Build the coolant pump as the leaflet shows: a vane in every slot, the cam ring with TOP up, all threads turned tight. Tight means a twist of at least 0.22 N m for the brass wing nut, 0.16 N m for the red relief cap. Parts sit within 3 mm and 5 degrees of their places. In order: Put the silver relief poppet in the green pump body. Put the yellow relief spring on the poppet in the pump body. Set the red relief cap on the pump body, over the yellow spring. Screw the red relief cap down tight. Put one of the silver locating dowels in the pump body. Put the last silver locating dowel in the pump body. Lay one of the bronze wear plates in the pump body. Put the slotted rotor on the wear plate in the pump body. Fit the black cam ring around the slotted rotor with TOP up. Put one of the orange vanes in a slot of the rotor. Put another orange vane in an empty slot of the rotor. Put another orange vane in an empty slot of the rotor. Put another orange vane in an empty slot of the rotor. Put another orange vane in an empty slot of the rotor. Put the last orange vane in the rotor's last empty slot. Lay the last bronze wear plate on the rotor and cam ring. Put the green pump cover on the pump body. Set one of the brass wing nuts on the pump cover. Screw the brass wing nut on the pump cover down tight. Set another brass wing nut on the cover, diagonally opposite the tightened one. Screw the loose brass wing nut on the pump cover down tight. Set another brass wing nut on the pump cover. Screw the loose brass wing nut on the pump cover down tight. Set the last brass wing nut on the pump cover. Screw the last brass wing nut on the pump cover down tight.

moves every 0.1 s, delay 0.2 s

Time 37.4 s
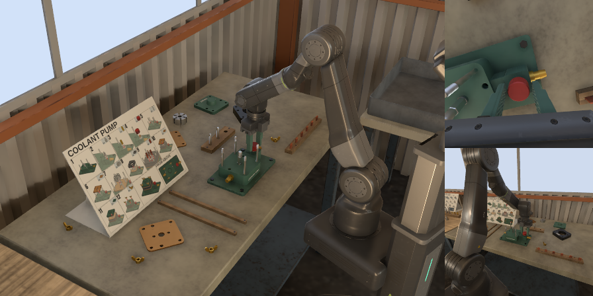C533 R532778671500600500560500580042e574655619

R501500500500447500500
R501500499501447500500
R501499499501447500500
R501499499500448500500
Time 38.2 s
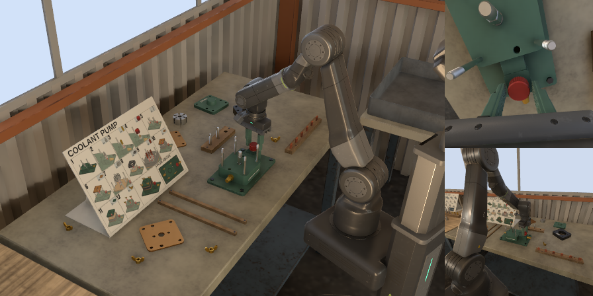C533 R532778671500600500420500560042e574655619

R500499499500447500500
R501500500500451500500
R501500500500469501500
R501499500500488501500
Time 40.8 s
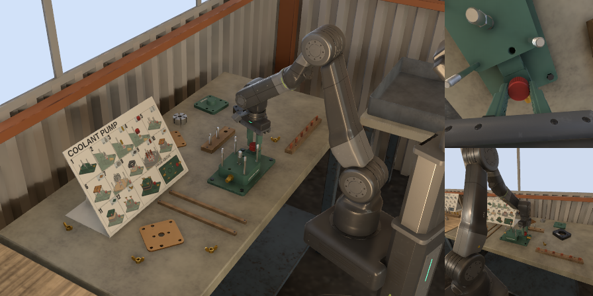C533 R532778671500600500443500582033e574655619

R501499500500553500500
R501499500500553500500
R501499500500553500500
R501499500500553500500
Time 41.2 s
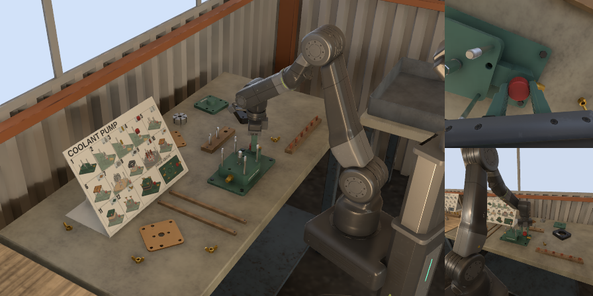C533 R532778671500600500518500598033e574655619

R501499500500553500500
R501499500500553500500
R501499500500553500500
R501499500500553500500
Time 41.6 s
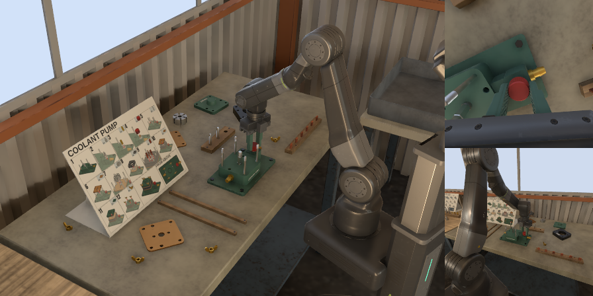C533 R532778671500600500582500557033e574655619

R501499500500553500500
R501499500500553500500
R501499500500553501500
R501499500500553501500
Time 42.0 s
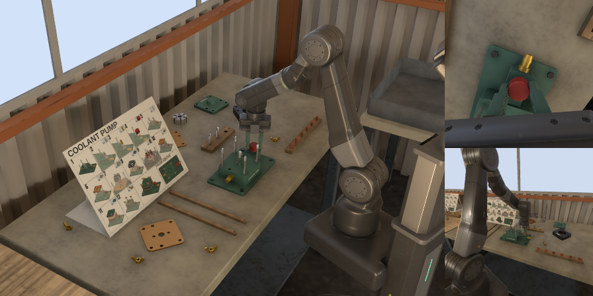C533 R532778671500600500598500482033e574655619

R501499500500553500500
R501499500500553500500
R501499500500553500500
R501499500500553500500
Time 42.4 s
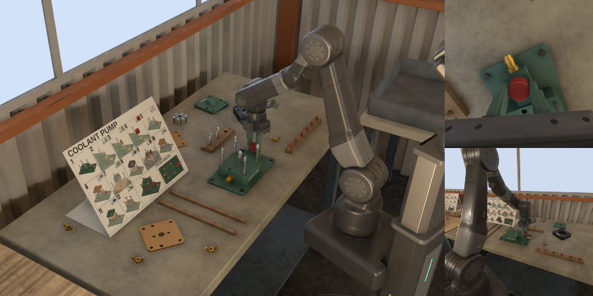C533 R532778671500600500557500418033e574655619

R501499500500553500500
R501498500500550500500
R501498500500531500500
R501498500500511500500
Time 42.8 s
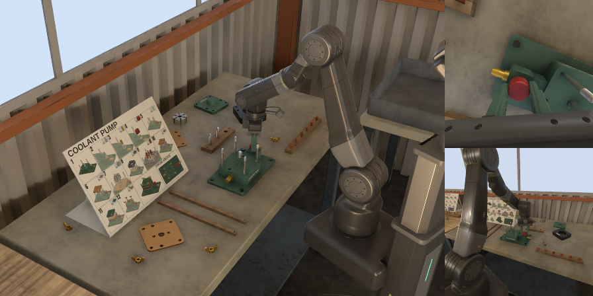C533 R532778671500600500482500402033e574655619

hold
hold
R501498500500500500510
R501498500500500500509
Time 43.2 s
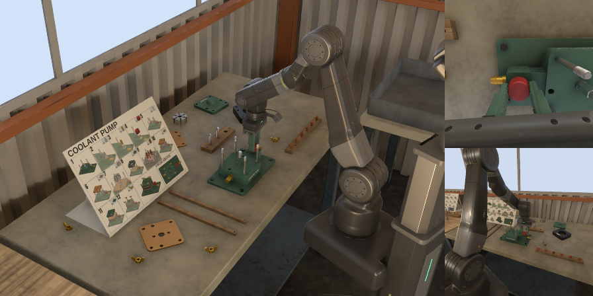C533 R532778671500600500456500410033e574655619

hold
hold
R501500499500496500500
R501500499500478500500
R501500499500459500500
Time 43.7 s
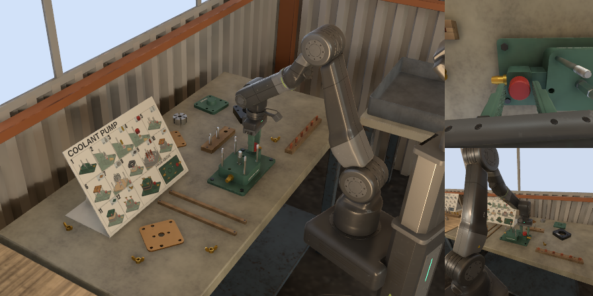C533 R532778671500600500455500411042e574655619

R501499499500449500500
R501499499500447500500
R501499499500447500500
R501500499500447500500
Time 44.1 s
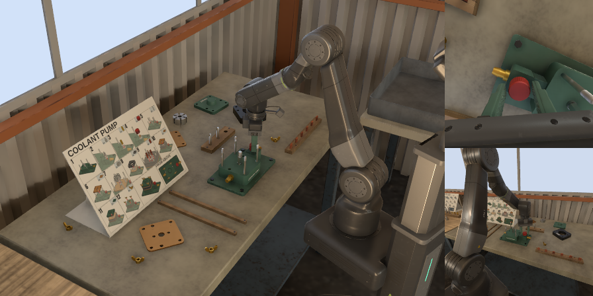C533 R532778671500600500504500400042e574655619

R501500499500447501500
R500499500500447501500
R500499500500447500500
R501499500500447500500
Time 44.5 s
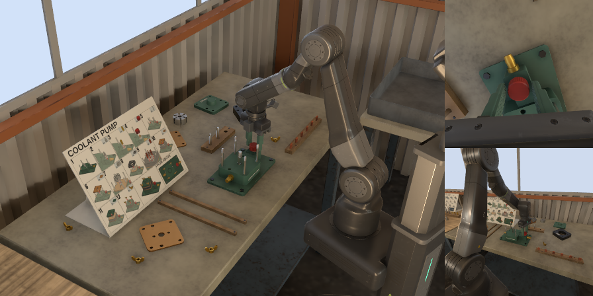C533 R532778671500600500574500433042e574655619

R501500499500447500500
R501499499500447500500
R501499499500447500500
R501499500500447500500
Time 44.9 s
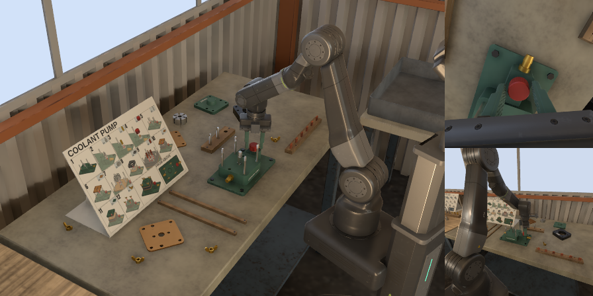C533 R532778671500600500600500505042e574655619

R501500500500447500500
R500500500500447500500
R501499499500447500500
R501499499500447500500
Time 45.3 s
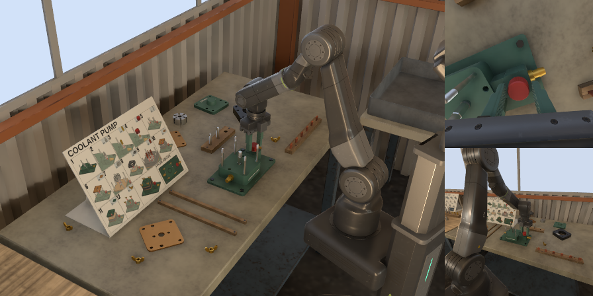C533 R532778671500600500567500574042e574655619

R501499499500448500500
R501500499500448501500
R501499499500447501500
R501499500501447500500
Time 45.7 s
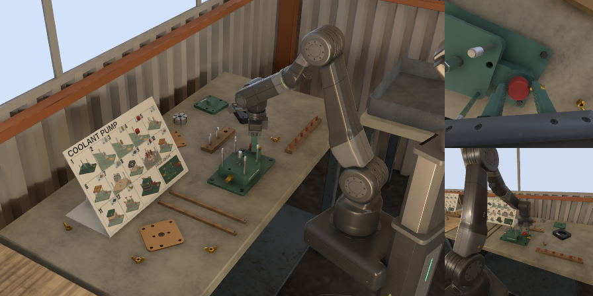C533 R532778671500600500496500600042e574655619

R500499500501447500500
R500500499500447500500
R501499500500447500500
R501499500500447500500
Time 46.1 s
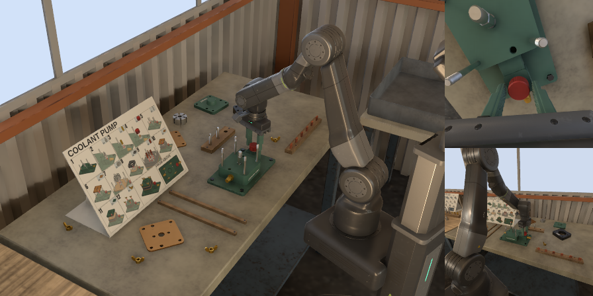C533 R532778671500600500426500568042e574655619

R501499499500447500500
R501500499500451500500
R501500499500469500500
R501499500500488500500
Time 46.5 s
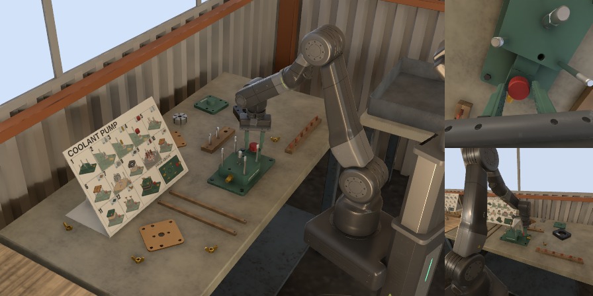C533 R532778671500600500400500496042e574655619

hold
R501499500500500501460
R501500499500501501460
R501500499500501500460
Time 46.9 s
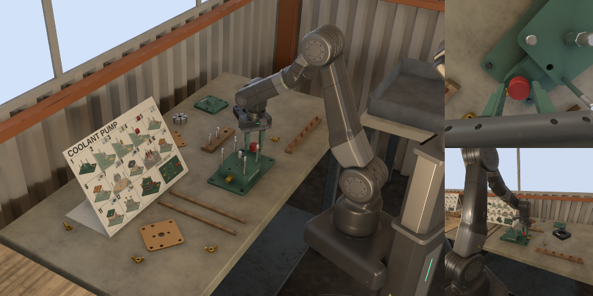C533 R532778671500600500405500468042e574655619

hold
R500499500500500500462
hold
R501499500500503500500
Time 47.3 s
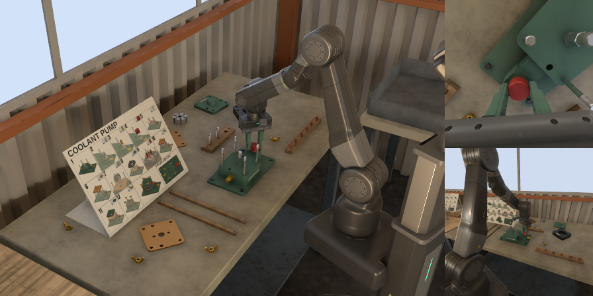C533 R532778671500600500405500468033e574655619

R501499500500522500500
R501499500500543500500
R501499500500553500500
R501499500500555500500
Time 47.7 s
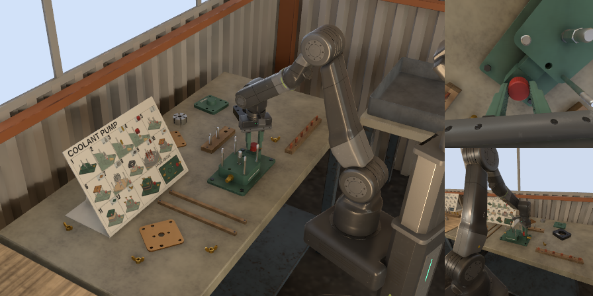C533 R532778671500600500402500481033e574655619

R501499500500555500500
R501499500500555500500
R501499500500555500500
R501499500500555500500
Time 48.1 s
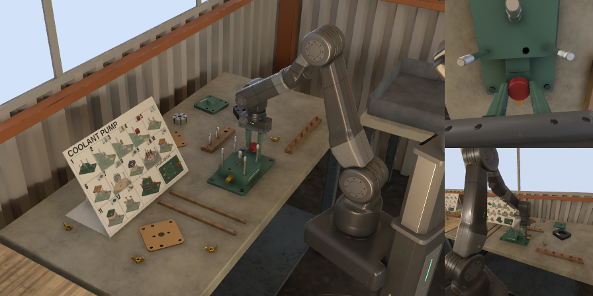C533 R532778671500600500418500557033e574655619

R501499500500555500500
R501499500500555500500
R501499500500555500500
R501499500500555500500
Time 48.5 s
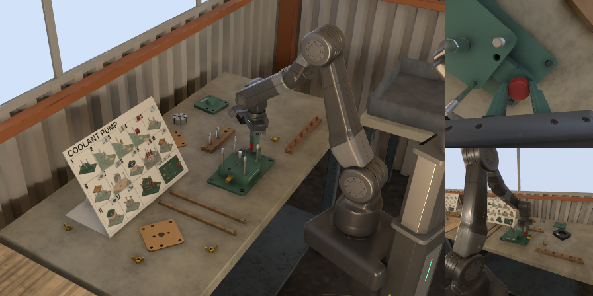C533 R532778671500600500485500599033e574655619

R501499500500555500500
R501499500500555500500
R501498500500555500500
R501498500500555500500
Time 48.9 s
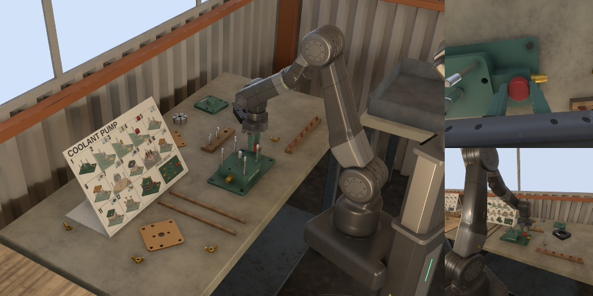C533 R532778671500600500562500579033e574655619

R501498500500555500500
R501498500500555500500
R501498500500555500500
R501498500500555500500
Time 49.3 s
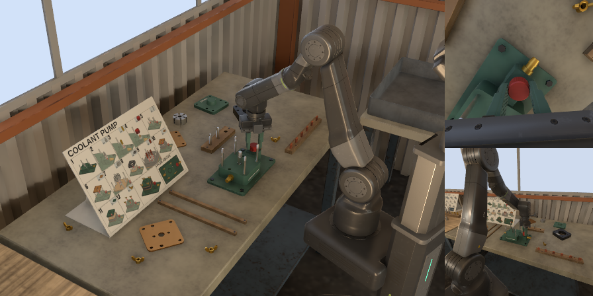C533 R532778671500600500600500509033e574655619

R501498500500555500500
R501498500500555500500
R501498500500556500500
R501498499500553500500
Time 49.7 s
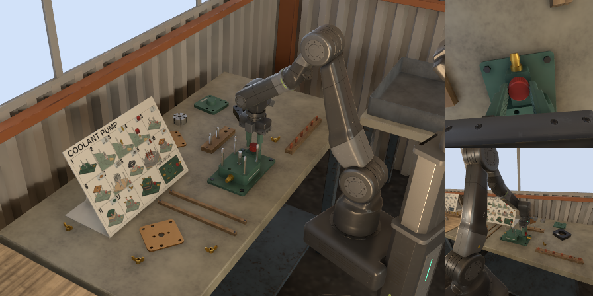C533 R532778671500600500575500434033e574655619

R500499499500534500500
R500499500500514500500
hold
R501499500
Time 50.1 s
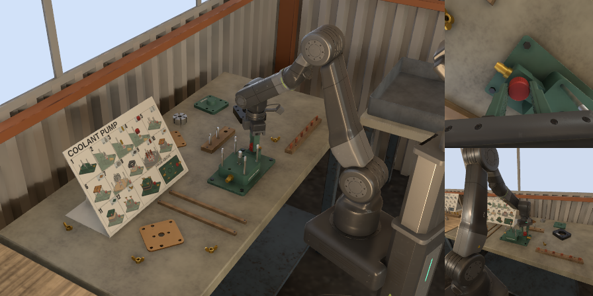C533 R532778671500600500518500402033e574655619

R501499500501501501510
R501499500501501501509
R501499500500501500500
hold
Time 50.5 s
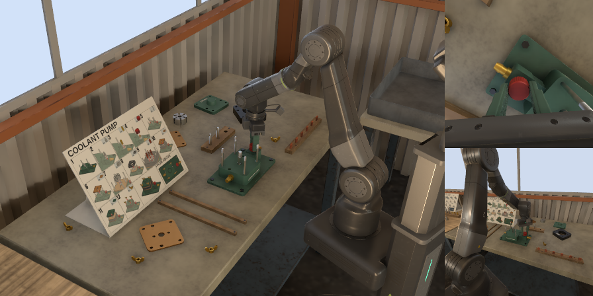C533 R532778671500600500516500401033e574655619

R501498499
R500489499500499500500
R497479501500497500482
R489477505501492500500
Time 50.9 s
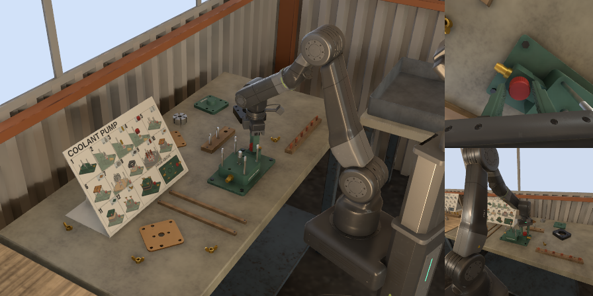C533 R532778671500600500515500401042e574655619

R480480510500486500500
R474487513499483500500
R472491514500482500500
R471494514500482500500
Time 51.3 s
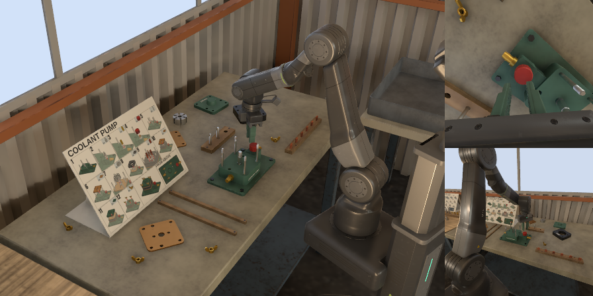C533 R527769673500600500527500404024e575654618

R471496514500482500500
R471498515500482500500
R471498515500482501500
R471500514500482501500
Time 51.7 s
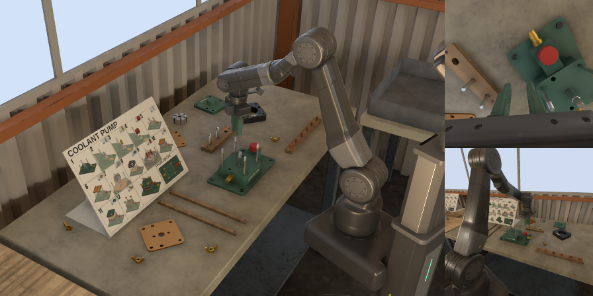C533 R515767679501600500551499414024e568659622

R471501514500482500500
R471504514500482500500
R473506514500483501500
R479507511501486501500
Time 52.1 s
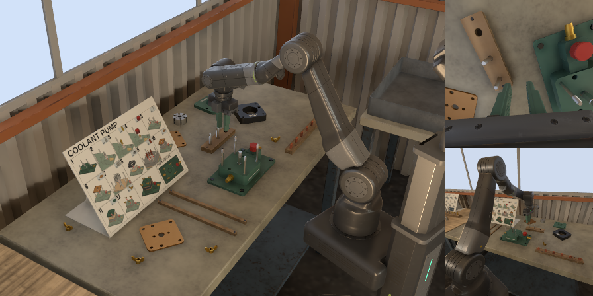C533 R502767686501600500572499431024e559665627

R487507507501490500500
R494504503
R499501501500499501500
hold
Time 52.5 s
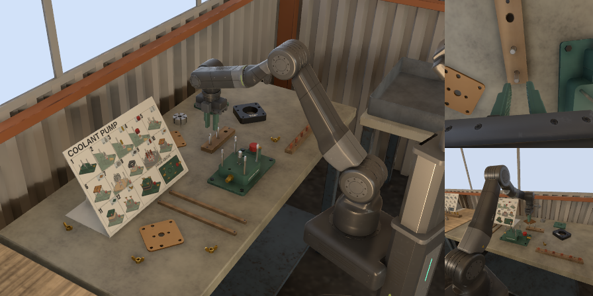C533 R492770690501600500585499448024e552672631

hold
R500507499
R500514499
R500517499
